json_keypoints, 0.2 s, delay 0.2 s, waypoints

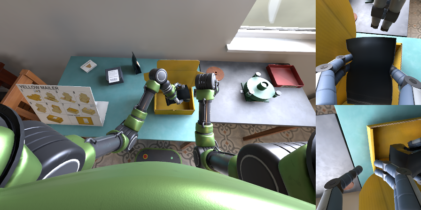R 499 -242 946, 28 9 -96, 0 100 9, 26, tips 0 -22 145, 12 21 146, -12 21 147. L 503 -117 933, 34 -57 -75, -94 -21 -27, 68, tips 0 43 146, 12 -41 147, -12 -42 147. Base. Camera 95 2 1622, 43 2 -90, 5 -100 0
{"right": {"points": [465.0, -252.9, 1060.3, 498.7, -265.6, 943.5, 498.5, -219.3, 947.6], "thumb": [0.0, -22.2, 145.5], "index": [11.5, 21.4, 146.3], "middle": [-11.5, 21.5, 146.6]}, "left": {"points": [462.1, -49.4, 1023.5, 461.5, -126.6, 921.7, 544.1, -108.3, 945.2], "thumb": [0.0, 43.3, 145.7], "index": [11.5, -41.5, 146.9], "middle": [-11.5, -41.7, 146.8]}, "base": [0.0, 0.0, 0.000]}

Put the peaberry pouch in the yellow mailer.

{"right": {"points": [466.5, -252.9, 1060.7, 498.6, -265.6, 943.4, 498.5, -218.8, 947.8], "thumb": [0.0, -22.1, 145.1], "index": [11.5, 22.0, 146.0], "middle": [-11.5, 21.6, 146.2]}, "left": {"points": [469.7, -67.7, 928.8, 474.4, -144.7, 827.9, 552.2, -126.3, 852.0], "thumb": [0.0, 41.1, 145.7], "index": [11.5, -38.4, 146.8], "middle": [-11.5, -39.7, 146.7]}, "base": [-0.4, 0.0, 0.000]}
